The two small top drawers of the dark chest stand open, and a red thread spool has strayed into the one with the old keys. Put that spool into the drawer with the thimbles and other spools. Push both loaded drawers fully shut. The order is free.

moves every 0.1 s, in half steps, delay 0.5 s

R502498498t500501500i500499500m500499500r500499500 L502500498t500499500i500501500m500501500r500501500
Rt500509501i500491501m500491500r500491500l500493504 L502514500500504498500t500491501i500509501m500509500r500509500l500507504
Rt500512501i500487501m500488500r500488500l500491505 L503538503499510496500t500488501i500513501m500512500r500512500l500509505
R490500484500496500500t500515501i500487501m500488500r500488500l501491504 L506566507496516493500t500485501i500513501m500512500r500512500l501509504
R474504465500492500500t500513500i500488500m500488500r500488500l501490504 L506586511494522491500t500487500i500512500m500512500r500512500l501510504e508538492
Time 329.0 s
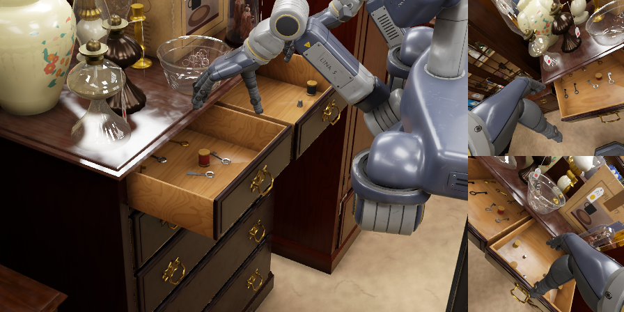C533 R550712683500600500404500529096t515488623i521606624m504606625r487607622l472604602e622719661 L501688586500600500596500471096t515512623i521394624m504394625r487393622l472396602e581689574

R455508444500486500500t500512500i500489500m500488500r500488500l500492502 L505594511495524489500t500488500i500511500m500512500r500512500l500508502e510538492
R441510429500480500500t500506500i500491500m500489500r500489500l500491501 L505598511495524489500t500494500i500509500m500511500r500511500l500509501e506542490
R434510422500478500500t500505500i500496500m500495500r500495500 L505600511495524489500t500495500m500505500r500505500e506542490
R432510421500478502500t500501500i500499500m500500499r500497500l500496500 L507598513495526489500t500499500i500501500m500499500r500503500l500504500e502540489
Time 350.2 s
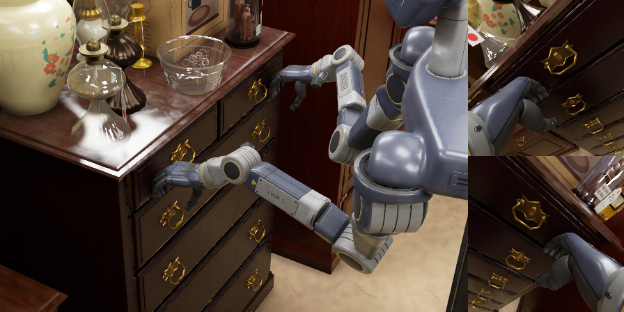C533 R538766729473595515418469548051t515514624i521580625m503580625r488580622l472582609e573745637 L471766611472595516582532453051t515486625i521420626m504420625r487420621l473418609e567744545

Rm501509500 Lm500490500
Rm500510500 Lm500489500
Rm500511500 Lm500488500
R484498500m500512500 L490500502m500487500
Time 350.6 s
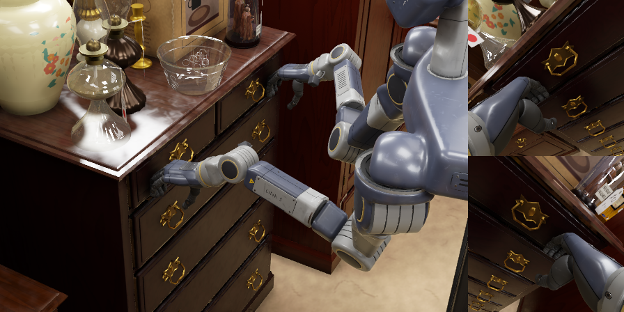C533 R537766730472595515418468548050t515514624i521580625m504578625r488580622l472582609e573745638 L470766612471594516582533453049t515486625i521420626m504423625r487420621l473418609e566743546

R500496492 L507498494
R522494479m500512499 L527496482m500487499
R550490467e509514484 L552494466
R574490455m500502500 L574490455m500502500
R582488453m500494500 L582486455m500508501e543528444
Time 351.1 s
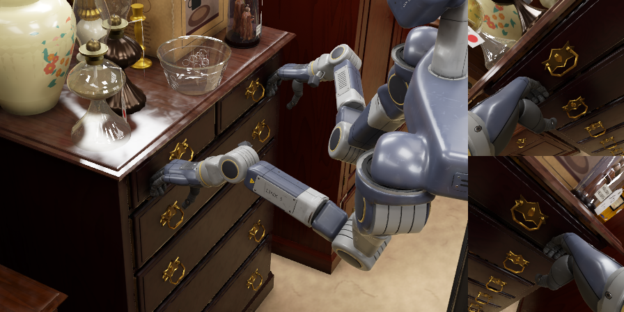C533 R536766730472594516419467548049t515514624i521580625m504577625r488580622l472582609e573745638 L470765612471594516582533454048t515486625i521420626m504424625r487420621l473418609e566743546

R575490459m500492500 L573490459m500508501
R555494470m500493500 L553494470m500505500
R533496481 L534498478
R512498491
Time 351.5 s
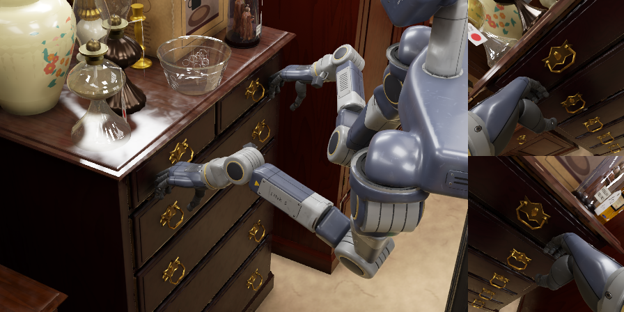C533 R540765726473595515418469547055t515514624i521580625m504588625r488580622l472582609e573747636 L474765609472595516583532454055t515486625i521420626m504411625r487420621l473418609e570746542

L505498495
hold
hold
hold
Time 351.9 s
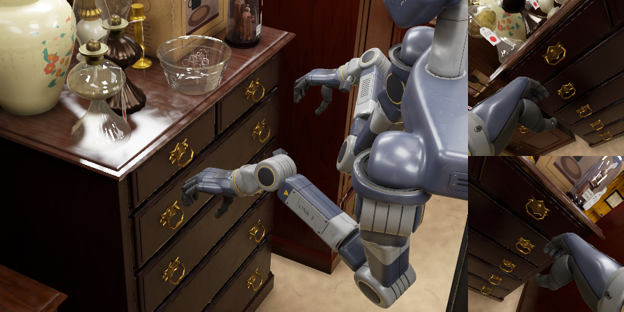C533 R556763718473595516418469547051t515514624i521580625m504581625r488580622l472582609e578750631 L490763601472595516582532453051t515486625i521420626m504419626r487420621l473418609e577752529

hold
hold
R502498498
hold
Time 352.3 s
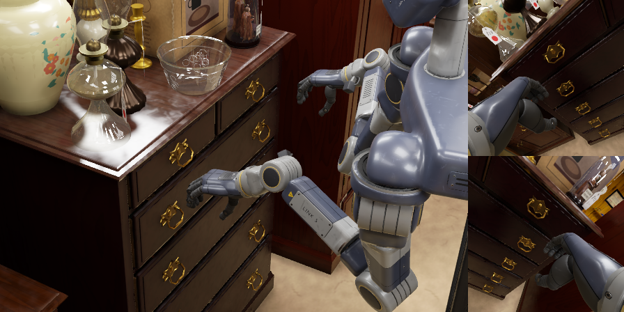C533 R557764717473595515417469547050t515514624i521580625m504579625r488580622l472582609e579750631 L492763600473595516583532453051t515486625i521420626m504420625r487420621l473418609e577753527

hold
hold
hold
hold
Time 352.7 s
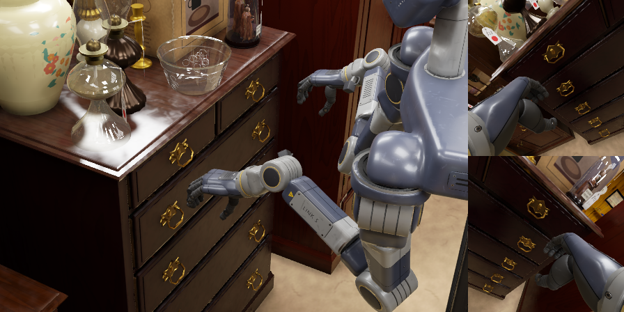C533 R557763717473595515417469547050t515514624i521580625m504579625r488580622l472582609e579750631 L492763600473595516583532453051t515486625i521420626m504420625r487420621l473418609e577753527

hold
hold
hold
hold
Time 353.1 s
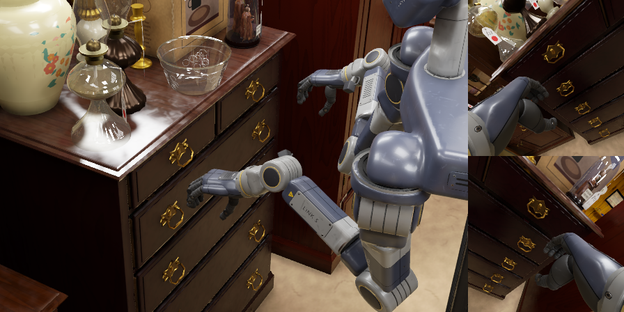C533 R558763717473595515417469547050t515514624i521580625m504579625r488580622l472582609e579750631 L492763600473595516583532453051t515486625i521420626m504420625r487420621l473418609e577753527

done
